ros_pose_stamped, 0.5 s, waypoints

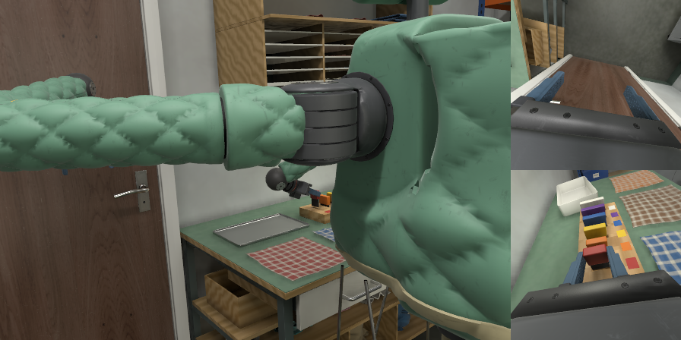R 821 -402 907, 3 -90 -44, -100 -4 2, 39. L 755 467 1159, 0 0 -100, 0 100 0, 110. Base. Camera -430 707 1346, 82 -54 -19, -56 -83 -6
right_pose: {position: {x: 0.8209, y: -0.4023, z: 0.9074}, orientation: {x: 0.614, y: -0.584, z: 0.377, w: 0.374}}
right_gripper: {position: 0.0389}
left_pose: {position: {x: 0.7550, y: 0.4672, z: 1.1588}, orientation: {x: 0.000, y: -1.000, z: 0.001, w: 0.001}}
left_gripper: {position: 0.1100}
base: {forward: 0.0000, left: 0.0000, turn_left: 0.000}

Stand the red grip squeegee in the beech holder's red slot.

right_pose: {position: {x: 0.8208, y: -0.4062, z: 0.9051}, orientation: {x: 0.602, y: -0.592, z: 0.383, w: 0.376}}
right_gripper: {position: 0.0010}
left_pose: {position: {x: 0.7549, y: 0.4670, z: 1.1589}, orientation: {x: 0.000, y: -1.000, z: 0.000, w: 0.001}}
base: {forward: 0.0001, left: 0.0002, turn_left: 0.000}
